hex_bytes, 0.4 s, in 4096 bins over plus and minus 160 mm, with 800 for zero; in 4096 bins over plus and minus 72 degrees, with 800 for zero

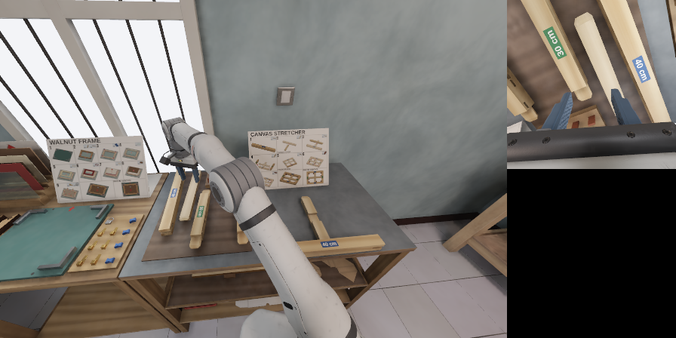R -271 464 556, 1 100 -1, -97 1 24, 55. Base. Camera 618, 0 60 80, 100 0 0

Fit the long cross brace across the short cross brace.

76A9557DF7FB80163B7FB800800800
